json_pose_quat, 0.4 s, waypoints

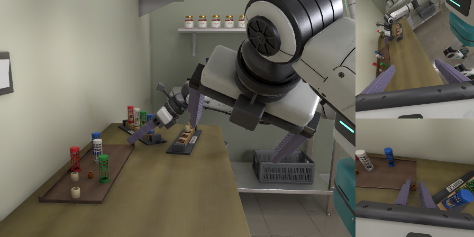R 746 -255 884, 78 6 -62, 8 -100 0, 27. L 387 258 1059, 17 -76 -62, -93 8 -35, 128. Base. Camera 380 747 1196, 20 -95 -22, -98 -20 0
{"right": {"position": [0.746, -0.255, 0.884], "rotation": [0.017, -0.898, -0.036, -0.437], "gripper": 0.027}, "left": {"position": [0.387, 0.258, 1.059], "rotation": [0.185, 0.553, -0.710, 0.394], "gripper": 0.128}, "base": [0.000, 0.000, 0.000]}

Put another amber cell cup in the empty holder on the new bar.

{"right": {"rotation": [0.016, -0.899, -0.032, -0.436], "gripper": 0.006}}
